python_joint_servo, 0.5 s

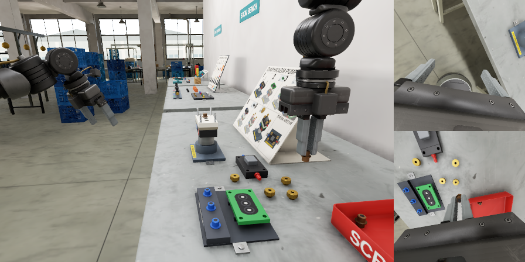R joints 84 55 -118 93 -58 -5 87, 471 -448 125, 0 0 -100, 64 -77 0, 11. L joints -6 2 -16 121 0 -90 16, 426 157 111, 40 -12 -91, -3 -99 11, 110. Torso joints 911. Base. Camera -7 -512 298, 79 54 -29, 56 -83 -2
right.servo_j([1.466, 0.961, -2.052, 1.616, -1.007, -0.082, 1.519])
right.gripper.move(0.011)
left.servo_j([-0.103, 0.035, -0.286, 2.117, 0.007, -1.576, 0.279])
left.gripper.move(0.110)
torso.move(0.911)
base.move(0.000, 0.000, 0.000)

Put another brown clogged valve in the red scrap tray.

right.servo_j([1.358, 1.125, -2.079, 1.445, -0.866, -0.010, 1.217])
right.gripper.move(0.000)
left.servo_j([-0.103, 0.033, -0.283, 2.116, 0.007, -1.576, 0.275])
